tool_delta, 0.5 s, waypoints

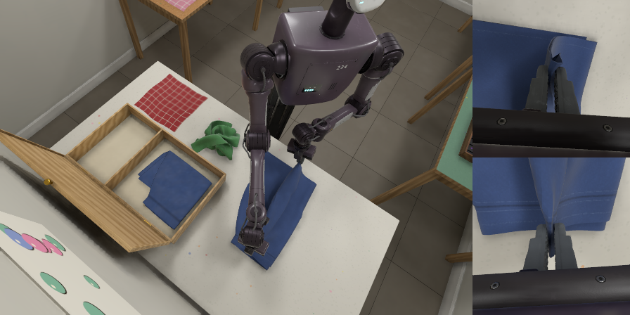R 169 1122 120, 16 98 -7, 86 -17 -48, 7. L 383 1058 491, 24 97 -10, 84 -26 -48, 7. Base. Camera 1208, 8 90 42, 100 -9 0

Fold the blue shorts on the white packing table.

R500502501500500500501 L500502501500500500499 B485479509
